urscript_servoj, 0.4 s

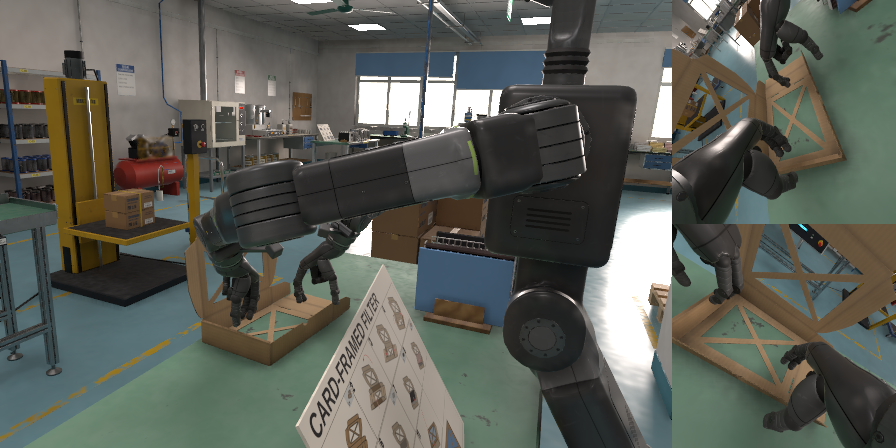R joints 69 31 -98 103 40 -71 91, 446 -74 78, -16 9 -98, 98 -10 -17, 78, tips 15 1 125, 25 93 125, 6 93 125, -10 39 64, -22 40 59. L joints 75 31 -97 72 103 -46 -48, 528 111 87, 3 11 -99, -20 97 10, 30, tips 15 -24 124, 23 -69 125, 6 -69 125, -10 -40 66, -21 -39 60. Torso joints 388. Base. Camera -7 856 502, 40 -89 -23, -91 -41 4
servoj([1.2085, 0.5421, -1.7017, 1.7966, 0.6986, -1.2386, 1.5871]) # right
rq_move(49) # right
set_thumb([0.015, 0.001, 0.125]) # right
set_index([0.025, 0.093, 0.125]) # right
set_middle([0.006, 0.093, 0.125]) # right
set_ring([-0.010, 0.039, 0.064]) # right
set_little([-0.022, 0.040, 0.059]) # right
servoj([1.3066, 0.5426, -1.6961, 1.2565, 1.8028, -0.8058, -0.8342]) # left
rq_move(176) # left
set_thumb([0.015, -0.024, 0.124]) # left
set_index([0.023, -0.069, 0.125]) # left
set_middle([0.006, -0.069, 0.125]) # left
set_ring([-0.010, -0.040, 0.066]) # left
set_little([-0.021, -0.039, 0.060]) # left
set_torso([0.388])
set_base([0.000, 0.000, 0.0000])

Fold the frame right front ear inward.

servoj([1.2171, 0.5791, -1.7107, 1.7908, 0.6984, -1.2450, 1.5515]) # right
rq_move(0) # right
set_thumb([0.015, -0.013, 0.124]) # right
set_index([0.024, 0.106, 0.124]) # right
set_middle([0.006, 0.106, 0.126]) # right
set_ring([-0.010, 0.040, 0.065]) # right
set_little([-0.021, 0.040, 0.059]) # right
servoj([1.3987, 0.5667, -1.8457, 1.4423, 1.5185, -0.6713, -0.2387]) # left
set_index([0.024, -0.069, 0.125]) # left
set_little([-0.021, -0.039, 0.059]) # left
set_base([0.000, 0.000, -0.0002])
